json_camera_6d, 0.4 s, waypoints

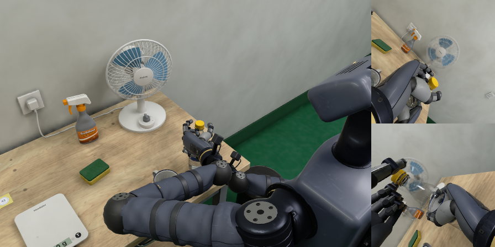R 6 82 1240, -98 -18 11, 20 -64 74, 15, tips 15 25 123, 20 61 124, 4 49 124, -13 55 121, -28 83 109. L 48 2 1160, 26 -57 78, 96 18 -20, 31, tips 15 -15 124, 15 -79 125, 6 -43 74, -10 -40 66, -22 -39 59. Camera 1849, 0 -75 -66
{"right": {"position": [0.006, 0.082, 1.240], "rotation": [0.065, -0.749, -0.659, 0.199, -0.638, 0.744], "gripper": 0.015, "thumb": [0.015, 0.025, 0.123], "index": [0.020, 0.061, 0.124], "middle": [0.004, 0.049, 0.124], "ring": [-0.013, 0.055, 0.121], "little": [-0.028, 0.083, 0.109]}, "left": {"position": [0.048, 0.002, 1.160], "rotation": [0.026, -0.806, -0.592, 0.964, 0.176, -0.198], "gripper": 0.031, "thumb": [0.015, -0.015, 0.124], "index": [0.015, -0.079, 0.125], "middle": [0.006, -0.043, 0.074], "ring": [-0.010, -0.040, 0.066], "little": [-0.022, -0.039, 0.059]}}

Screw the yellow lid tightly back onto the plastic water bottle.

{"right": {"position": [0.007, 0.082, 1.240], "rotation": [0.063, -0.749, -0.659, 0.199, -0.638, 0.744], "gripper": 0.000, "thumb": [0.016, 0.044, 0.118], "index": [0.021, 0.052, 0.122], "middle": [0.005, 0.045, 0.122], "ring": [-0.013, 0.054, 0.120], "little": [-0.027, 0.083, 0.109]}, "left": {"position": [0.048, 0.002, 1.160], "rotation": [0.026, -0.806, -0.592, 0.964, 0.177, -0.198], "gripper": 0.032, "thumb": [0.015, -0.015, 0.124], "index": [0.015, -0.080, 0.125], "middle": [0.006, -0.043, 0.074], "ring": [-0.010, -0.040, 0.066], "little": [-0.021, -0.039, 0.059]}}
